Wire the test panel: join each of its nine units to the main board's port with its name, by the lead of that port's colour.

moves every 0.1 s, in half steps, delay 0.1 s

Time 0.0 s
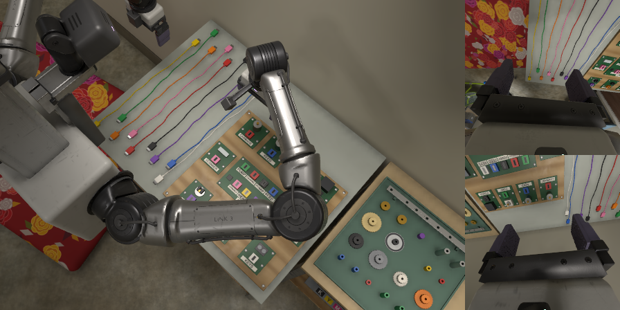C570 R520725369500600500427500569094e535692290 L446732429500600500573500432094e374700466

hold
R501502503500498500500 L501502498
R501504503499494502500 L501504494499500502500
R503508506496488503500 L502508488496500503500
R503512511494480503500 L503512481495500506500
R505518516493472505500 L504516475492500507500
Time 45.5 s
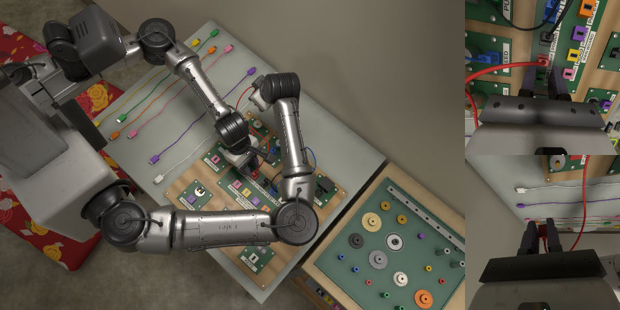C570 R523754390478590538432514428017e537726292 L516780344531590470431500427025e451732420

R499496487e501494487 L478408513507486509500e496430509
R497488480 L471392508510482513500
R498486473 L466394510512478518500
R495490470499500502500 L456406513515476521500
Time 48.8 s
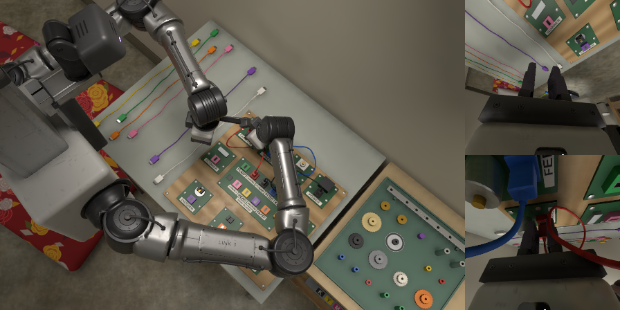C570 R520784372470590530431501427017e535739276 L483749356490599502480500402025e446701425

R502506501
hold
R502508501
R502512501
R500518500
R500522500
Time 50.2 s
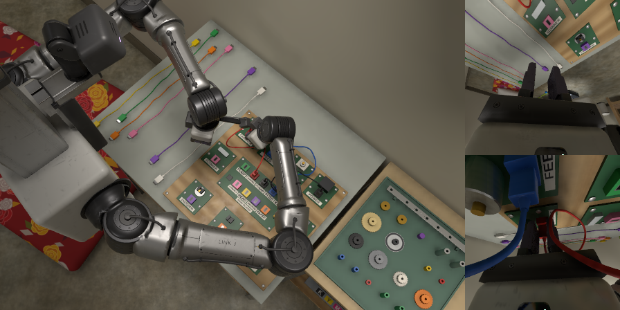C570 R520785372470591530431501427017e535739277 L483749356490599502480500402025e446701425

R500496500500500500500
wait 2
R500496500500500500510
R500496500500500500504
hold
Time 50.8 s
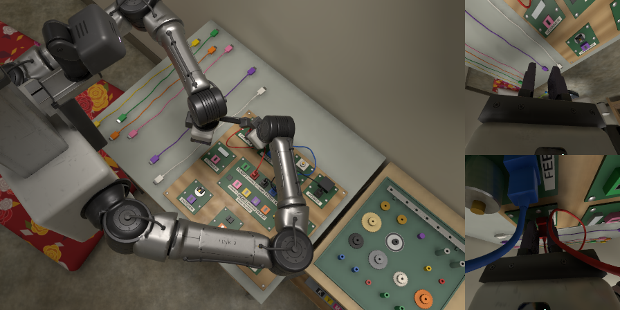C570 R520785372470591529431501428017e535739277 L483749356490599502480500402025e446701425

hold
R505494498
R506488496
R510472491500498500500e502480494 L497502501
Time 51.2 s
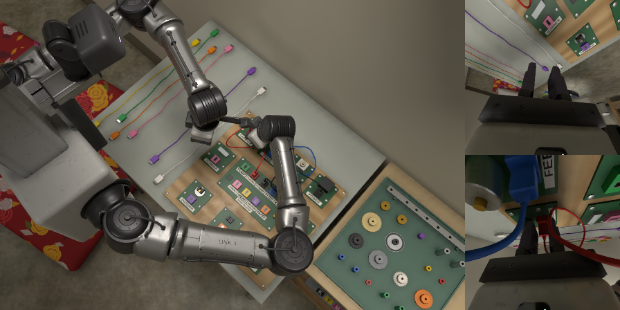C570 R520783372470591529431501427021e535739276 L483749356490599502480500402025e446701425

R514452486498496499500 L495504502499498502500
R515434489494490493500 L486506509502492507500
R509422499488480487500 L472508517501486513500
R498418516484472481500 L461510523502484516500
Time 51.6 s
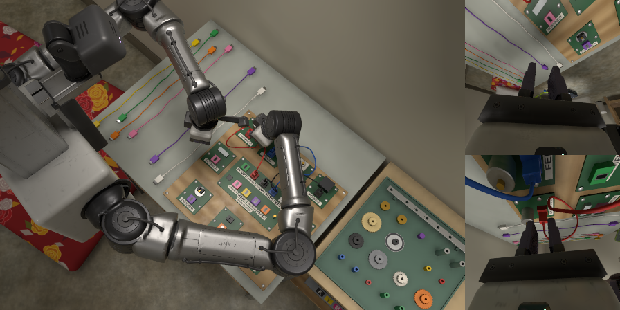C570 R523771370472593523437501422021e536732277 L480750358485599502485500401025e445702427

R491420529483470478500 L456510526502482518500
R485428539485470477506 L454510525502482518500
R484438547486472475500e500448582 L452512524501482520500
R480452557489472474500e495450590 L452514524501482520500e479506532
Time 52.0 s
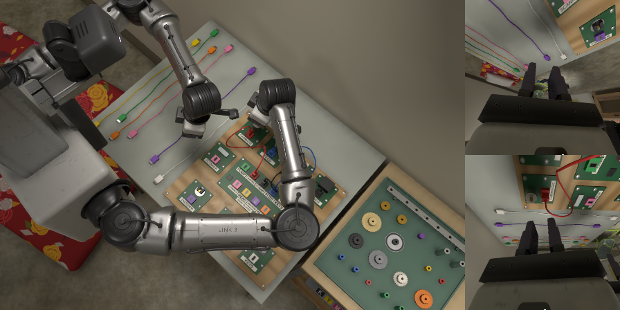C570 R520756377485598509454501411021e537722293 L471753363473596500497500400025e442704433

R477466564489472474500e490458593 L451514526501482520500e479508532
R476480568491470475500 L451514526500482517500
R477494570491470475500 L452520524499482519500
R476502572493472474500 L451520522497482518500
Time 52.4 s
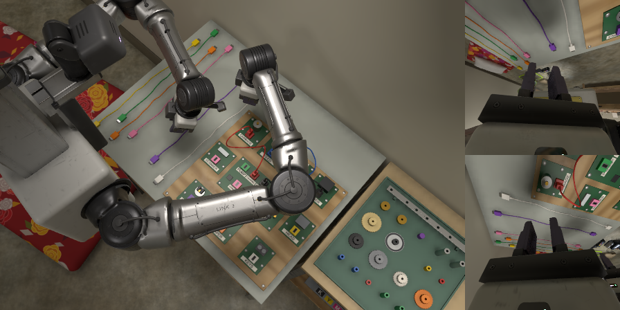C570 R516751389500600501472501404027e535716307 L462756368462592497509500400025e438706438

R477512575496472473500 L453520522497482518500
R476520577496472473500 L454522523497482518500
R476524577498470473500 L455522521497482518500
R476526577500470472500e464494576 L455520521495482517500
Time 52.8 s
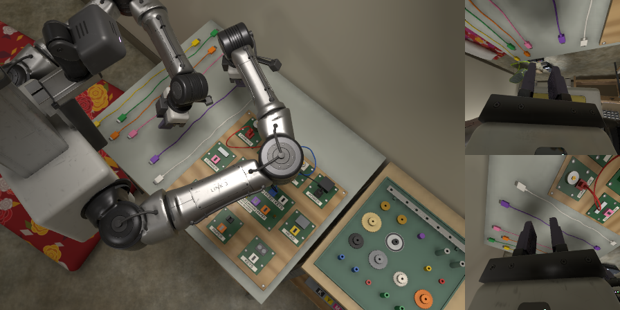C570 R512753404519598498491500400027e530713325 L452760372451587489522500402025e433711445

R479528576500472472500e462496571 L456520519495482517500
R477530575503472471500e458494569 L458520520493482517500
R477530575505472472500e457500565 L458520520493482517500
R477526575506470472500e460506557 L458518520493482517500
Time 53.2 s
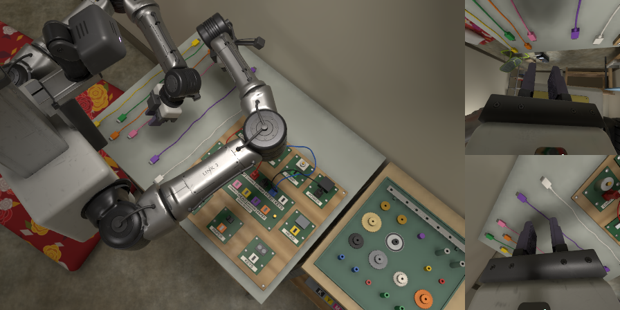C570 R506760422540591506514500401027e520712344 L442764377442579478535499406025e423718454

R477524575506470474500e459508555 L458516520493482517500
R475524574508472473500 L458516520492482516500
R475522576508472473500 L458516520492484516500
R474520578510472474500 L455518521492484516500
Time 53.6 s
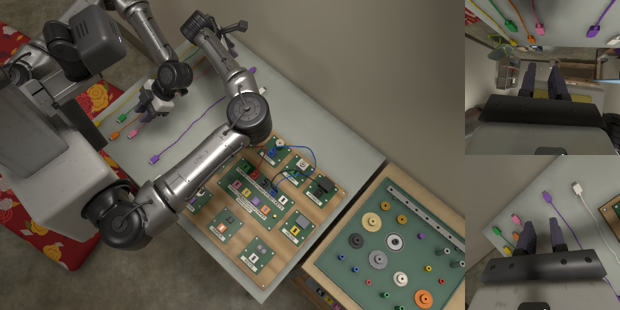C570 R502764435553583518532500405027e513714352 L435767380438571468546499411025e416722459

R473520580512470475500 L455518521492482516500
R471520581514470475500 L457520522492482516500
R470524583513470477500 L457522522490482515500
R471526581515472478500 L456524519490482515500e435524524
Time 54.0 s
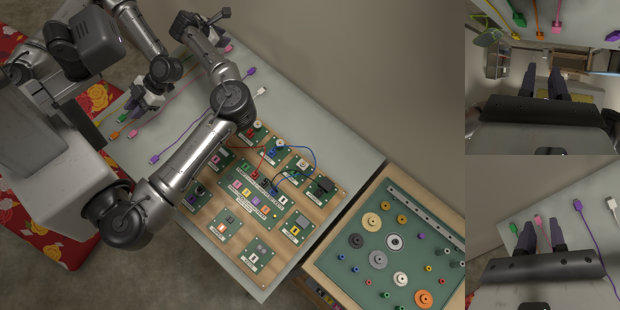C570 R496769454561569538553500415027e501718364 L425772385435560454558500418025e401729466

R473530580517470479500 L456526519490482513500e434520521
R473534575519470479500 L460528519489482513500
R476540568519470479500 L465532518489482513500
R480540552518474481500 L473532515489484513500
